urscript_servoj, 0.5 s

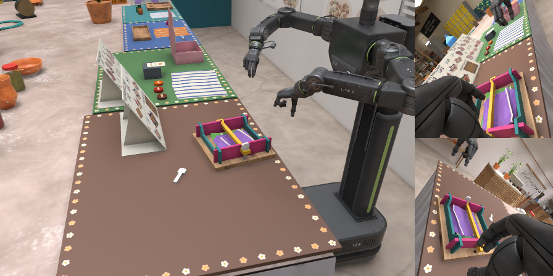R joints 95 73 -99 121 98 -40 -12, 468 -189 231, 10 14 -99, 56 81 17, 30, tips 12 18 105, 20 61 106, 6 61 106, -8 34 56, -17 33 50. L joints 82 73 -83 121 95 -44 -10, 469 189 232, 10 -14 -99, -57 81 -17, 47, tips 12 1 106, 17 -82 106, 4 -37 77, -9 -34 55, -18 -33 50. Torso joints 738. Base. Camera 996 1319 851, -17 -84 -52, -98 21 -2
servoj([1.6647, 1.2723, -1.7217, 2.1078, 1.7104, -0.6936, -0.2012]) # right
rq_move(159) # right
set_thumb([0.012, 0.018, 0.105]) # right
set_index([0.020, 0.061, 0.106]) # right
set_middle([0.006, 0.061, 0.106]) # right
set_ring([-0.008, 0.034, 0.056]) # right
set_little([-0.017, 0.033, 0.050]) # right
servoj([1.4235, 1.2723, -1.4428, 2.1075, 1.6586, -0.7729, -0.1817]) # left
rq_move(105) # left
set_thumb([0.012, 0.001, 0.106]) # left
set_index([0.017, -0.082, 0.106]) # left
set_middle([0.004, -0.037, 0.077]) # left
set_ring([-0.009, -0.034, 0.055]) # left
set_little([-0.018, -0.033, 0.050]) # left
set_torso([0.738])
set_base([0.000, 0.000, 0.0000])

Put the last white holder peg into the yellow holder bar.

set_thumb([0.013, 0.018, 0.105]) # right
set_index([0.020, 0.060, 0.106]) # right
set_middle([0.005, 0.060, 0.106]) # right
set_ring([-0.008, 0.033, 0.056]) # right
rq_move(67) # left
set_thumb([0.013, 0.011, 0.103]) # left
set_index([0.013, -0.090, 0.103]) # left
set_middle([0.006, -0.036, 0.063]) # left
